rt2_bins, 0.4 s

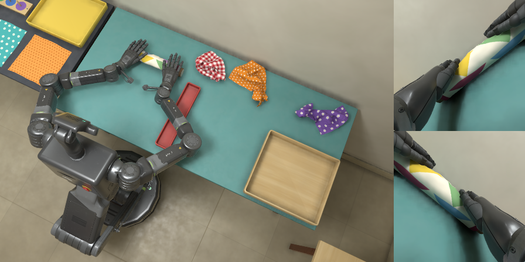R 681 -92 -7, 51 9 -85, 84 15 52, 30, tips 55 104 74, 27 143 97, 4 154 102, -17 145 98, -40 122 85. L 683 107 -6, 51 -10 -85, -84 15 -52, 30, tips 55 -103 75, 27 -143 97, 4 -153 102, -18 -145 98, -40 -122 85. Base. Camera -1 -554 1626, 26 11 -96, 42 -91 1

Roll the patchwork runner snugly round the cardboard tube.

0 138 129 129 128 128 128 173 128 129 128 128 128 128 128 128 128 128 128 128 128 128 128 138 128 128 128 128 128 172 128 128 127 128 128 128 128 128 128 128 128 128 128 128 128 128 128 128
